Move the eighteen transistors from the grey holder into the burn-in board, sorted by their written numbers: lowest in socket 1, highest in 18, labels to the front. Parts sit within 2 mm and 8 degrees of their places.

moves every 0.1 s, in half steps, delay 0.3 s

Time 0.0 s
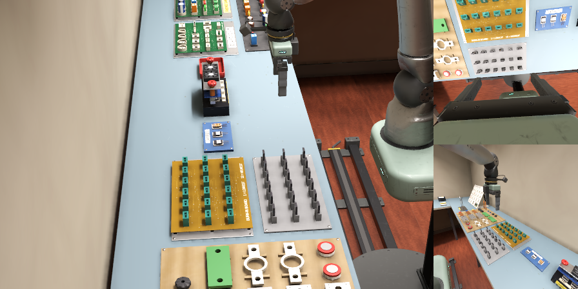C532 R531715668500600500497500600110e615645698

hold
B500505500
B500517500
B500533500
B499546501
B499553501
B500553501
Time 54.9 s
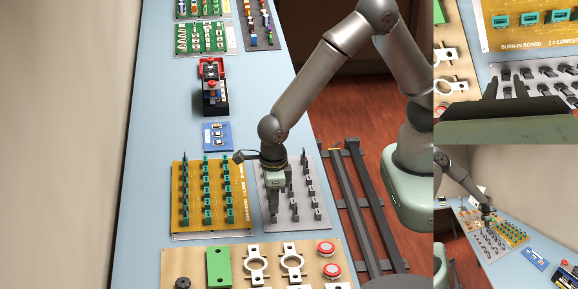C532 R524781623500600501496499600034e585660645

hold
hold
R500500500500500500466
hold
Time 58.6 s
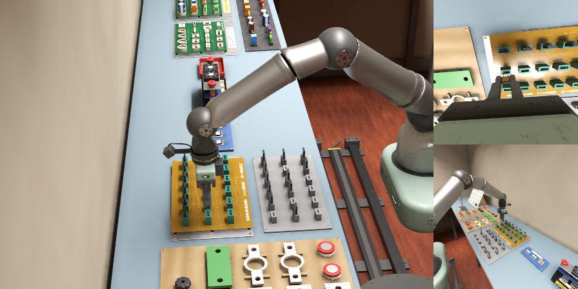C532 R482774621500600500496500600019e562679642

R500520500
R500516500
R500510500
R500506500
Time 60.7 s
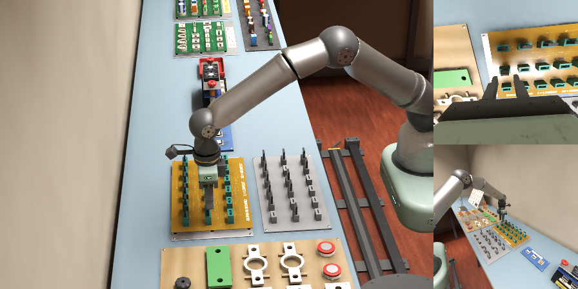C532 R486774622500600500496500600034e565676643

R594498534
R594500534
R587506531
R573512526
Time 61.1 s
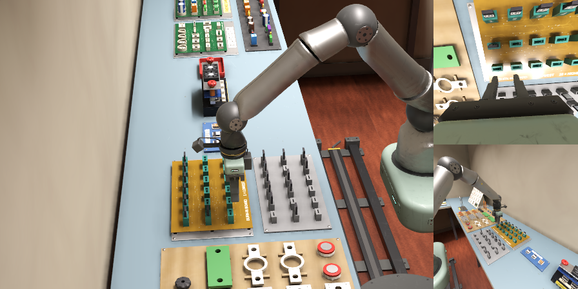C532 R505774629500600500496500600034e577664647

R553518518
R536524512
R519526505
R509526504
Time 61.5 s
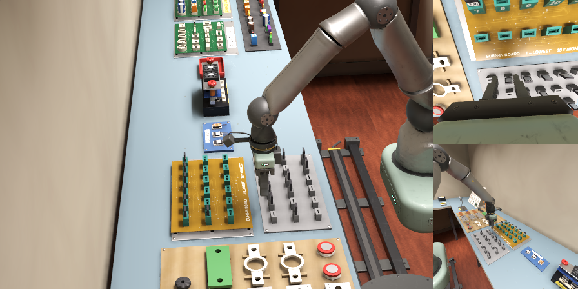C532 R520775635500600500496500600034e585658651

R502524501
R500516500
R500510500
R500506500
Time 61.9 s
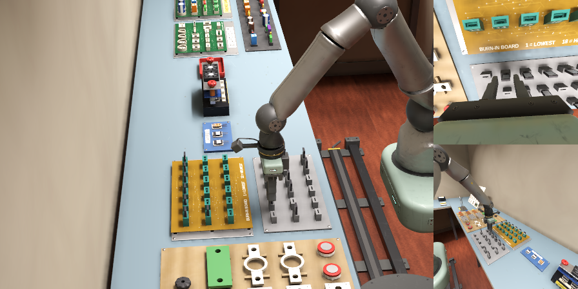C532 R524782636500600500496500600034e585658651

hold
hold
hold
R500500500500500500466
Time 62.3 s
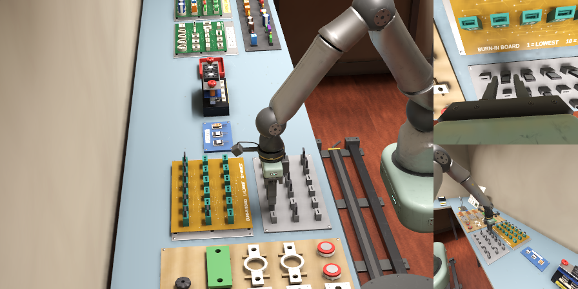C532 R524783636500600500496500600034e584659650

hold
hold
hold
R500492500
R500478500
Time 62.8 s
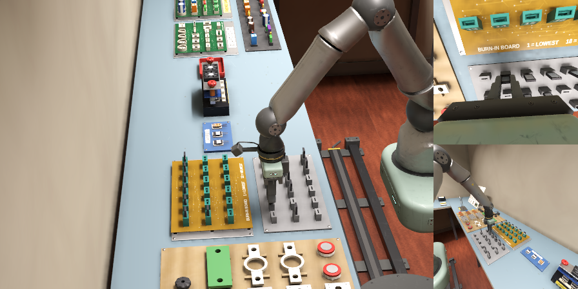C532 R524783636500600500496500600019e584659650

R500462500
R500450500
R494448500
R481458499
R460472497
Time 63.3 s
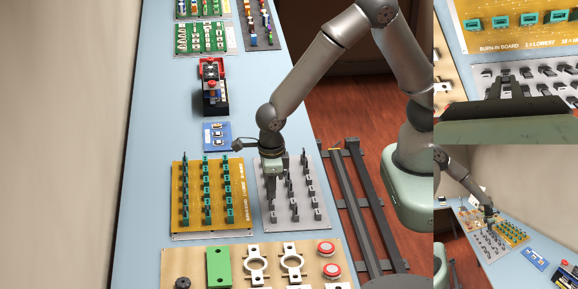C532 R524777636500600500496500600019e588656652

R441486498
R426494497
R415498497
R412500496
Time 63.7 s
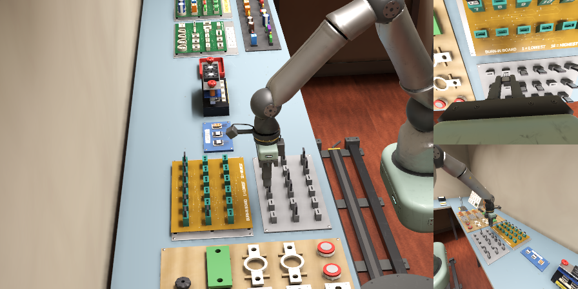C532 R517769635500600500496500600019e586657652

R412502496
R416504495e446546485
R424506496
R441510498499500502500
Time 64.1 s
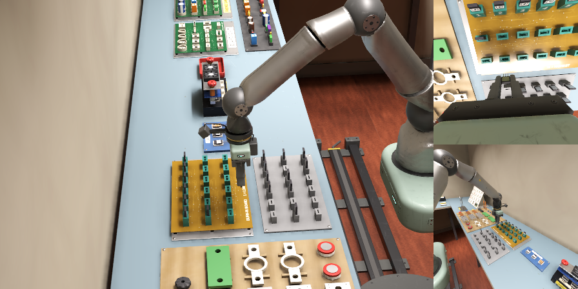C532 R499768635501600501496499600019e573666650

R458516499
R475516499
R487514499
R496510500
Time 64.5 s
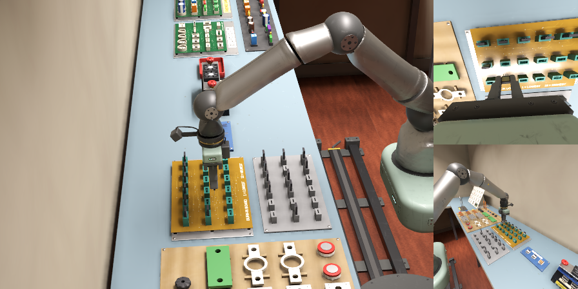C532 R484770634500600500496500600019e564675648

R500506500
hold
R500502500
hold
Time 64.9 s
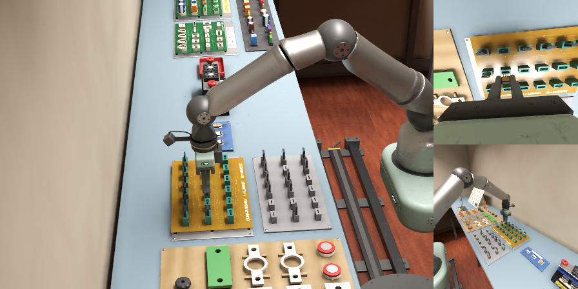C532 R481773634500600500496500600019e562677648

R500500500
hold
R500504500
R500514500
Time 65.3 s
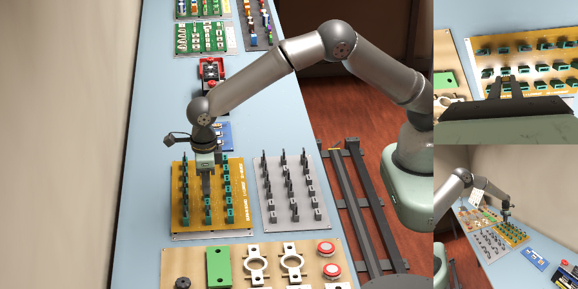C532 R481773634500600500496500600019e562677648

R500522500
R500524500
R500522500
R500518500
R500512500
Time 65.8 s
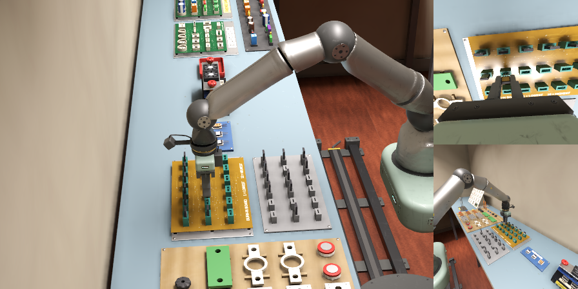C532 R481777634500600500496500600019e561678647

R500508500
R500506500
hold
hold
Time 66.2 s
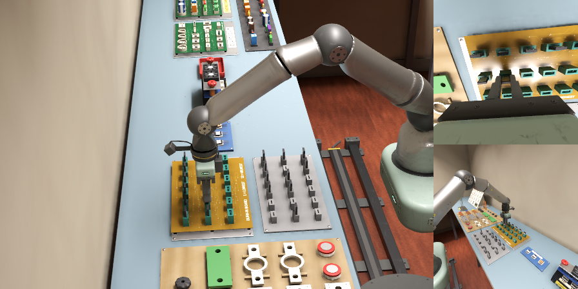C532 R481780634500600500496500600019e560679647

hold
R500500500500500500515
hold
hold
hold
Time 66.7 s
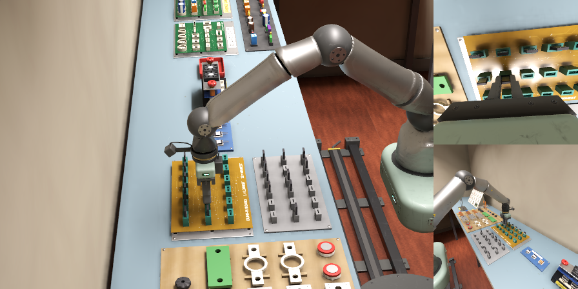C532 R481781634500600500496500600019e560679647

R500490500
R500474500
R503466499
R510472497
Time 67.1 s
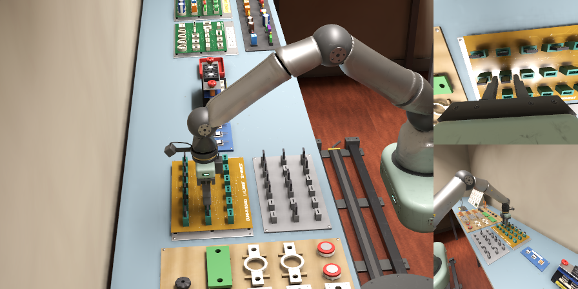C532 R481781634500600500496500600034e560679647

R527484496
R553492490
R579496485
R595498483
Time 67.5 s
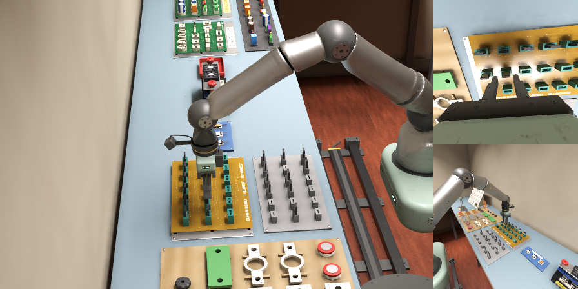C532 R483775634500600500496500600034e564675648

R602498481
R604500480
R604500480
R604500480
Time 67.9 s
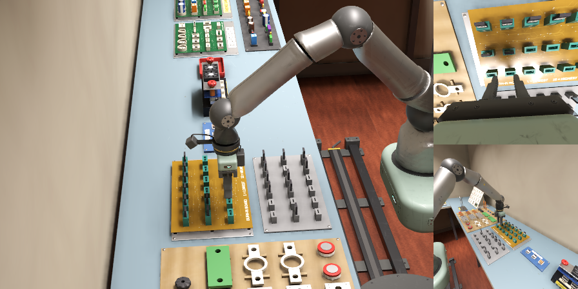C532 R501774630500600500496500600034e577664647

R599502483
R589508485
R572514487
R549520491
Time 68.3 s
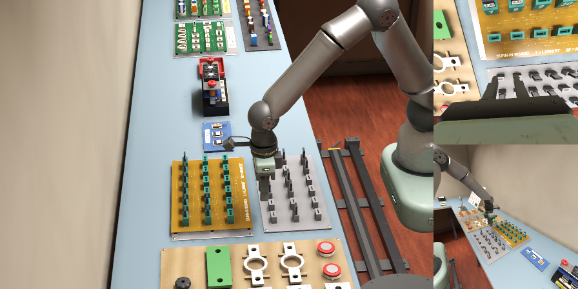C532 R524774626499600500496500600034e591655648

R528526494
R514528497
R506526500
R500520500
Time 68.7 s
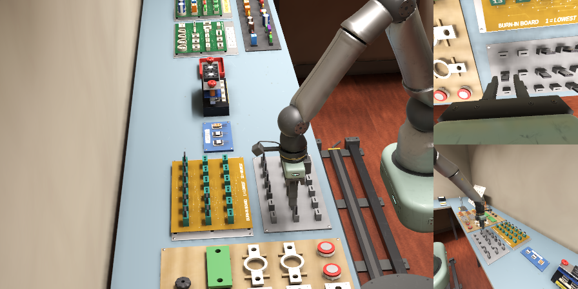C532 R538777624500600500496500600034e595654648

R498512499
R498506499
R500504500
hold
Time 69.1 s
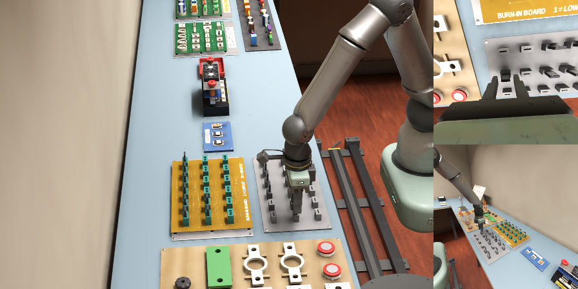C532 R539782623500600500496500600034e593655647

hold
hold
R500500500500500500466
hold
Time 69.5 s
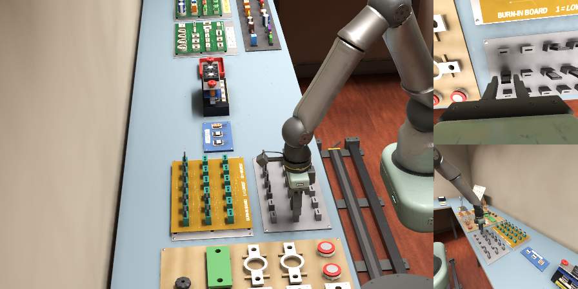C532 R539783623500600500496500600034e592655646

hold
hold
R500492500
R500478500
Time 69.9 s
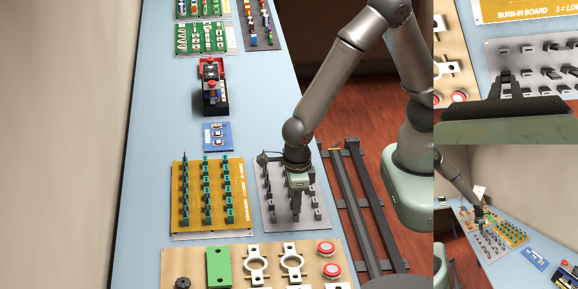C532 R539783623500600500496500600019e592655646

R499462502
R499448502
R492448503
R480458507
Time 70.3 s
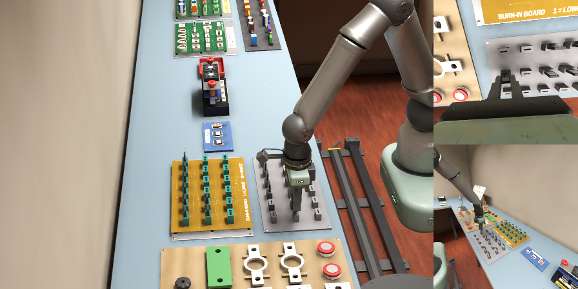C532 R539779623500600500496500600019e595654648

R457472516
R434486526
R416494534
R406498539
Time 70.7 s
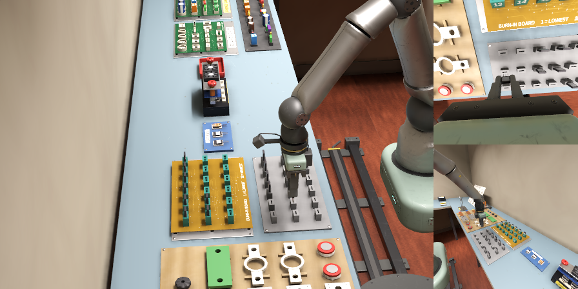C532 R535770625500600500496500600019e599652651

R401500539
R401502541e438536495
R401502541
R401500539
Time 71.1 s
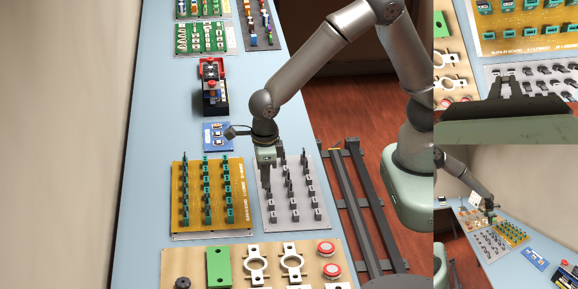C532 R514768633500600500496500600019e585657651

R406502539
R418506535
R433512528
R454516519
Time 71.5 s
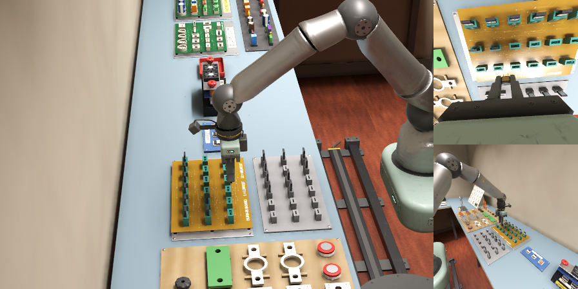C532 R492769642500600500496500600019e571667652

R472516511
R486514503
R495510502
R499506502
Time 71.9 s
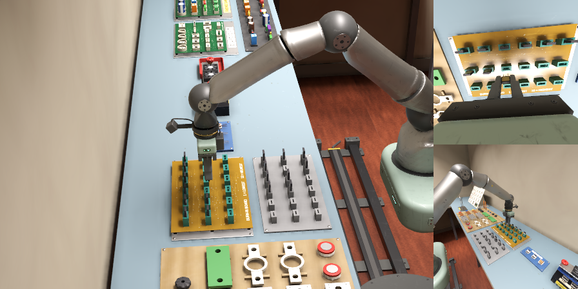C532 R481772647500600500496500600019e563674653

hold
hold
hold
R500510500
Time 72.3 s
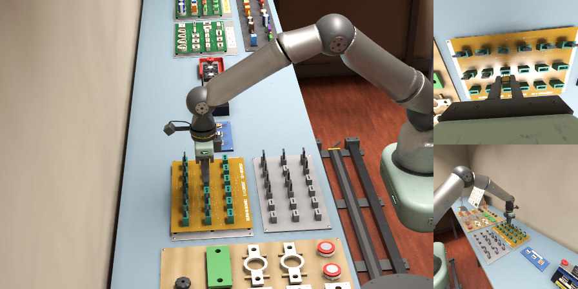C532 R481773647500600500496500600019e562675653

R500520500
R500524500
R500522500
R500520500
R500516500
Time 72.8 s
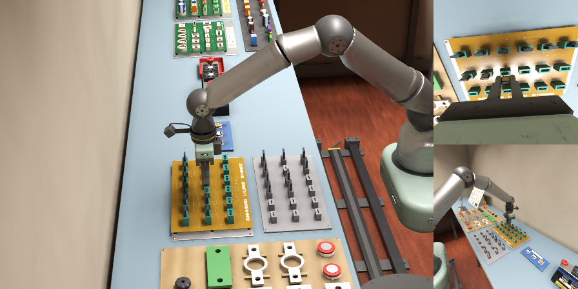C532 R481776647500600500496500600019e561677653

R500512500
R500508500
hold
hold
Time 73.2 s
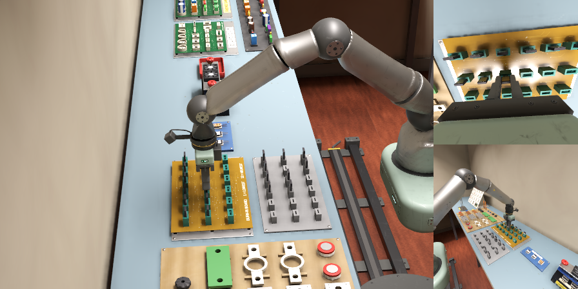C532 R481780647500600500496500600019e560678653

hold
R500500500500500500515
hold
hold
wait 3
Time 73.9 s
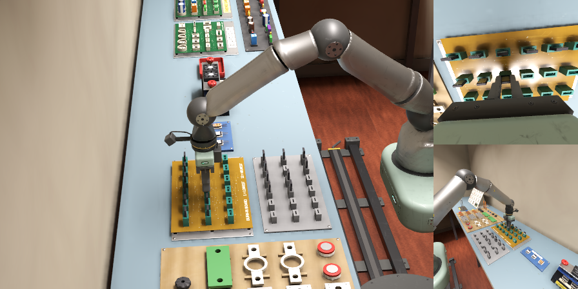C532 R481781647500600500496500600019e559678653

R500490500
R500474500
R504466501
R509472504
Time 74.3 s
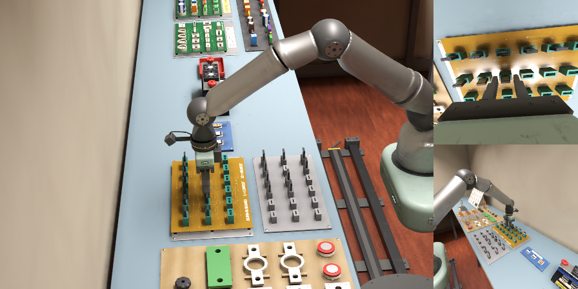C532 R481781647500600500496500600034e559678653

R524482509
R547492518
R566496528
R583498534
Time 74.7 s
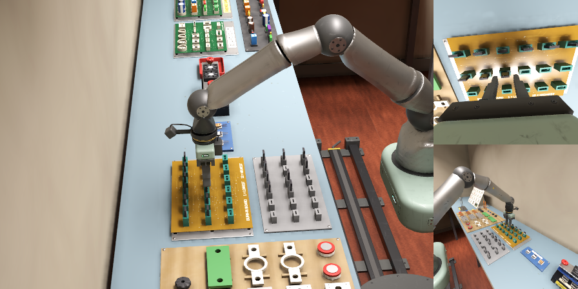C532 R482774648500600500496500600034e563674654

R591500537
R591500537
R589500537
R591500537
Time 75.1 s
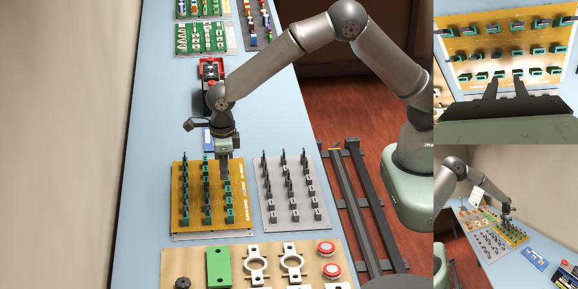C532 R495774653500600500496500600034e571666656

R593498538
R591498537
R591500537
R591500537
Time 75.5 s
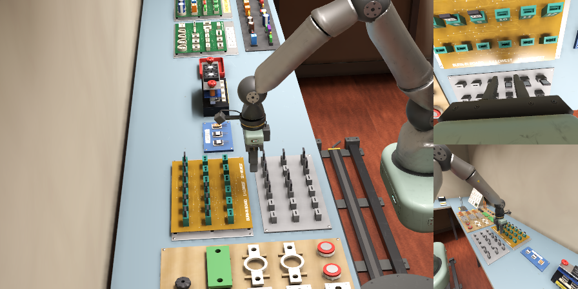C532 R518774662499600500496500600034e588654662

R585502535
R578508532
R563514526
R542520518
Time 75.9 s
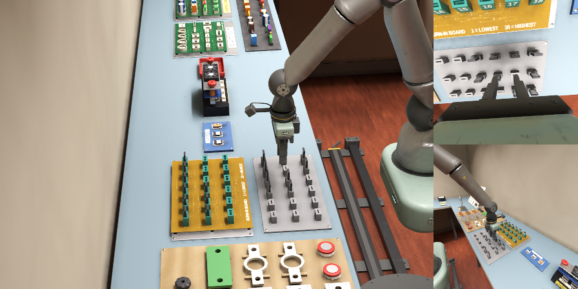C532 R538774671499600500496500600034e602649667

R524526509
R513530505
R506526502
R500518500
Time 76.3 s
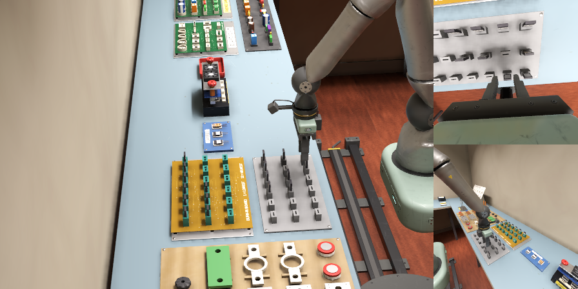C532 R550777676500600500496500600034e605647669

R500512500
R500508500
hold
hold
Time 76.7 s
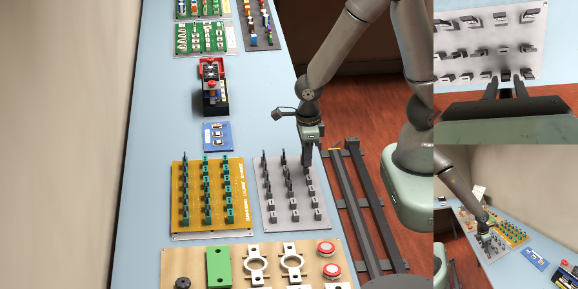C532 R551782676500600500496500600034e601649668

hold
R500500500500500500466
hold
hold
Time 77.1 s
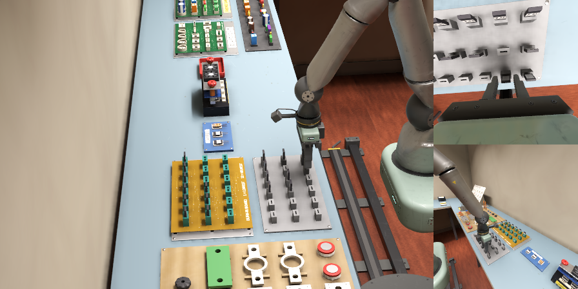C532 R551783676500600500496500600034e600649668

hold
R500492500
R500480500
R500464500
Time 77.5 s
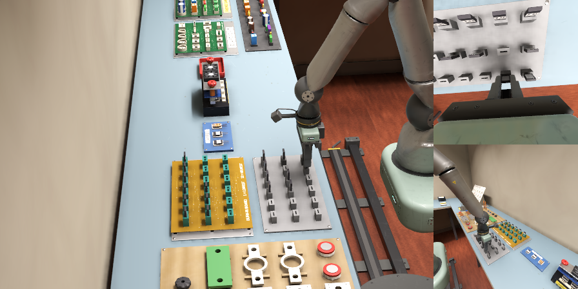C532 R551783676500600500496500600019e600649668

R500450500
R492448499
R478458496
R455472489
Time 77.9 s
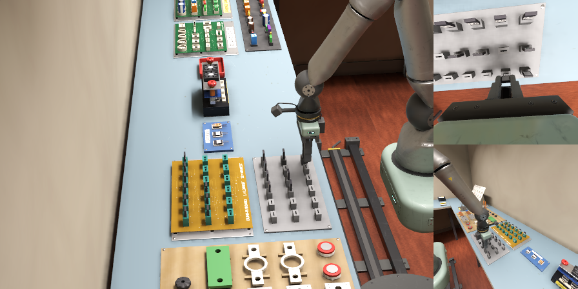C532 R551776676500600500496500600019e608647669

R431484484
R414494479
R404500478
R399500478
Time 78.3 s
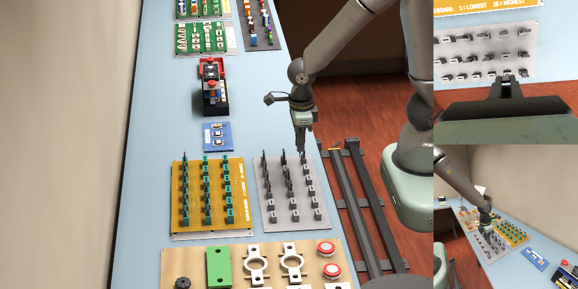C532 R542769674500600500496500600019e606647668

R397500477e428532476
R400500476
R398502476
R397500477
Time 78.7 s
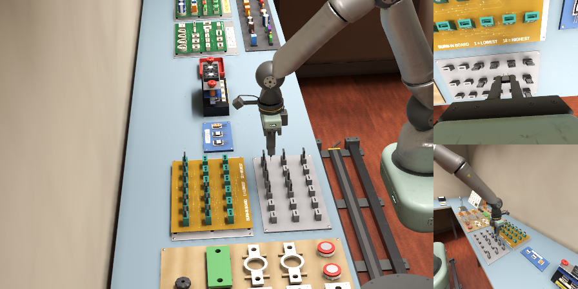C532 R520768669501600500496500600019e590653664

R399500478
R405502480
R413508481
R431512484
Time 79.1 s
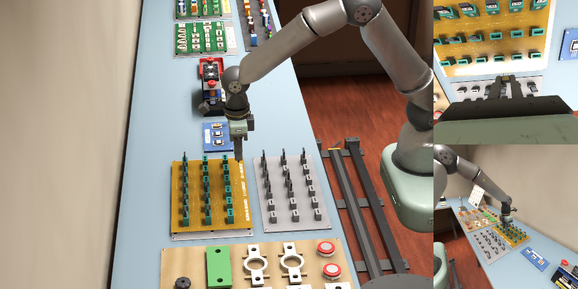C532 R497768664501600500496500600019e574663660

R453514488
R472516494
R486514497
R494510500
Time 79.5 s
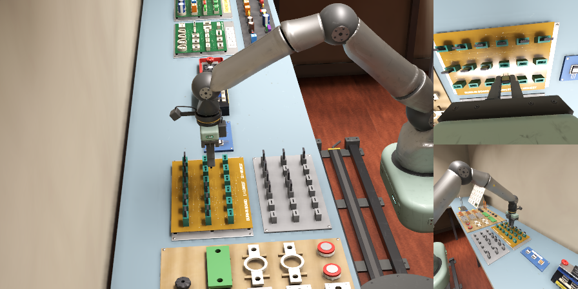C532 R482771660500600500496500600019e563673659

R497506501
R500504500
hold
hold
